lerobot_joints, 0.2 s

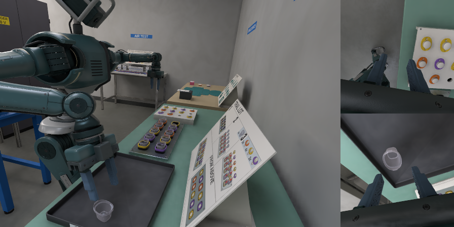R joints 104 109 -117 124 -116 69 47, 315 -492 90, 28 -15 -95, 44 90 -1, 54. L joints 105 95 -101 116 -90 95 -89, 330 449 173, 0 1 -100, 94 -35 -1, 38. Torso joints 438. Base. Camera 468 -856 414, -1 95 -31, 100 3 7
{"right_j1.pos": 104.2, "right_j2.pos": 109.5, "right_j3.pos": -116.7, "right_j4.pos": 124.5, "right_j5.pos": -115.6, "right_j6.pos": 69.3, "right_j7.pos": 46.6, "right_grip.pos": 49, "left_j1.pos": 105.0, "left_j2.pos": 94.6, "left_j3.pos": -100.9, "left_j4.pos": 116.4, "left_j5.pos": -89.9, "left_j6.pos": 94.6, "left_j7.pos": -88.8, "left_grip.pos": 35, "t1.pos": 438.3, "forward.pos": 0.0, "left.pos": 0.0, "turn_left.pos": 0.0}

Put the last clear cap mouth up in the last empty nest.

{"right_j1.pos": 103.5, "right_j2.pos": 110.4, "right_j3.pos": -116.5, "right_j4.pos": 123.5, "right_j5.pos": -115.2, "right_j6.pos": 68.7, "right_j7.pos": 44.9, "right_grip.pos": 49, "left_j1.pos": 105.0, "left_j2.pos": 94.6, "left_j3.pos": -100.9, "left_j4.pos": 116.4, "left_j5.pos": -89.9, "left_j6.pos": 94.6, "left_j7.pos": -88.8, "left_grip.pos": 35, "t1.pos": 438.4, "forward.pos": -0.1, "left.pos": 0.2, "turn_left.pos": 0.0}
